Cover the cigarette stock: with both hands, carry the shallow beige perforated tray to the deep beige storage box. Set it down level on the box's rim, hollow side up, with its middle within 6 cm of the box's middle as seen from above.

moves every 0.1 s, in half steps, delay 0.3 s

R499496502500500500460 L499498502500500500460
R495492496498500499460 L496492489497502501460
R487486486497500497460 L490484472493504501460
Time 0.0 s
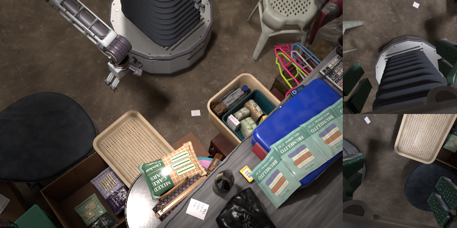C568 R456875441500600500429500430112e386775500 L542889542500600501429501430112e546829642

R473480471498502495460 L485474450488506502460e510496463
R463474460497502492465 L477466431486506503467e511494450
R458470451496502489500 L475458417483508504500
R452466445494502489500 L468454412481510505500
R447462440495502487500 L465450413478512506500
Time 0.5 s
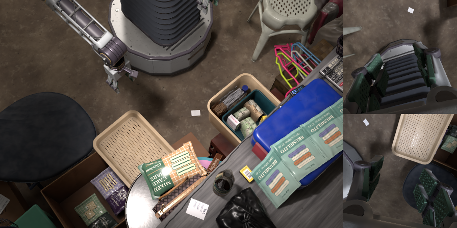C568 R451872435504600499428502431051e384771500 L539885532499600495426495432044e547828636

R444460437495502487500 L460446415477512508500
R442460433493502486500 L457444418476514509500
R440460431493502486500 L454444419476514509500e503486451
R441462429493502486500 L452448420474514510500e507484453
R442464427493504486500 L448448419473514512500e517482451
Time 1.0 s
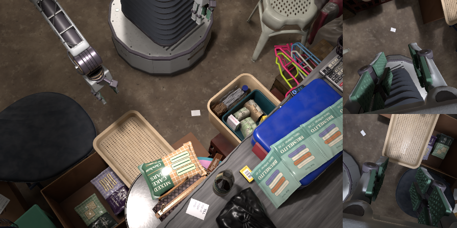C568 R437864418516599494427507432050e381767502 L530873509491597477421479443041e545826622

R445470431491504485500 L448454423475514513500e533476449
R452476436491504485500 L450460428475514513500e537474450
R463488445493502486500 L457474438477514514500e524476458
R475500457494502489500 L462488447479512513500e518480464
R488514471493502491500 L470504459482510512500e510486472
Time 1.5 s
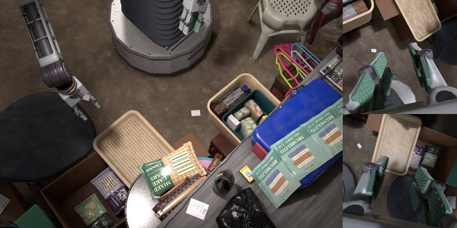C568 R423857399529595487427514433050e384770500 L517861488478588459417461459041e551821610

R501522483494502493500 L477516468484508511500e500490480
R505520493495502496500 L485516480491506507500e493494486
R504506500
L499500502
R500494504
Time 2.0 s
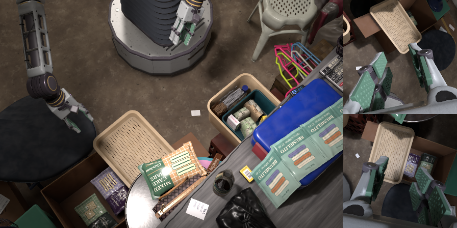C568 R420861391537591483427517433050e391777497 L509863477467580450419449472041e552818604

hold
hold
hold
R499492506 L500496504
R501490509 L499494506
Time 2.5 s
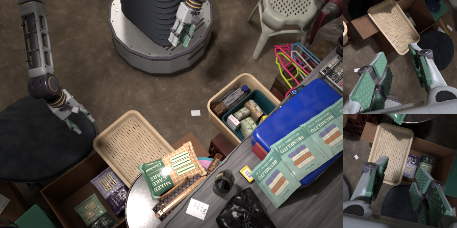C568 R421861391537591483427517433050e391777497 L509863477466579449419448473041e552818604

hold
hold
hold
hold
Le510492491
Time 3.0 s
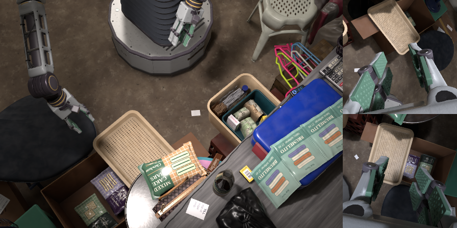C568 R421861391537591483427516433050e390777498 L509863477466579449419448473041e552818605

L499496502e530484485
L499496502499500502500e543478481
L500498504e545476480
L500498504e544474480
Le543470477
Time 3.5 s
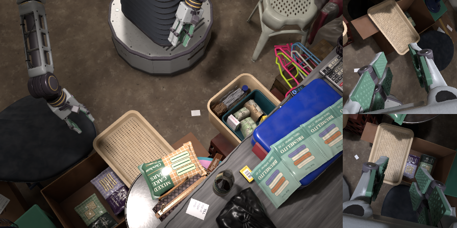C568 R421861391537591483427517433050e390777498 L509863477466579449419448473041e558816603

Le540468474
L498496504e537466475
Le535466474
L498496504500502500500e532464472
Le529462473
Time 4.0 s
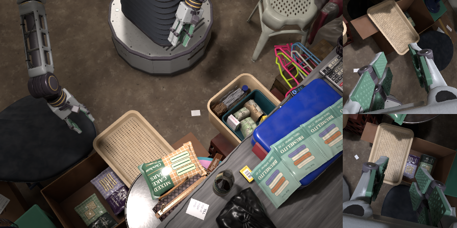C568 R421861391537591483427517433050e390777498 L509863477466579449419448473041e569809598

L500498504e527460472
Le525458472
Le522458470
Le517456470
L498498504e515456470
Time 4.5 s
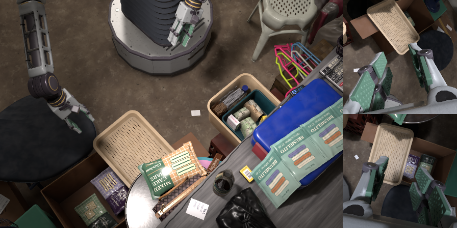C568 R421861391537591483427517433050e390777498 L509863477466579449419448473041e578799593

Le512458472
L500498504
hold
L500496504502500501500
hold
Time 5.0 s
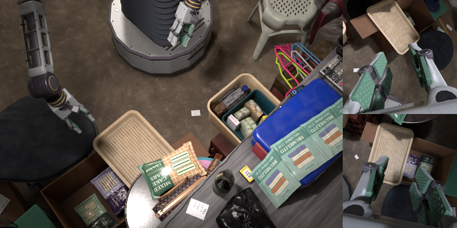C568 R421861391537591483427517433050e390777498 L509863477466579449419448473041e583789587

hold
hold
R498498504 L501500503
R500504504e509516495 L501506503e495508496
R500512504e509522495 L500514504e495516496
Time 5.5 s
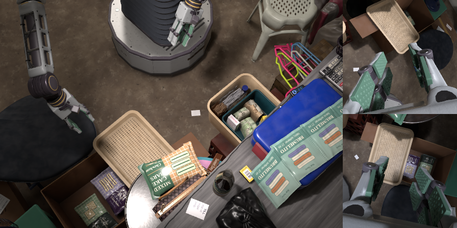C568 R421861391537591483427517433050e390777498 L509863477466579449419448473041e582789587

R500520504e507530494 L498520504e495524496
R498522504e507534494 L499524502e495530496
R500530504e506542496 L499532502e495536496
R500536504e509546495 L501538503e495542496
R500542504e511550494 L501544503e494544498
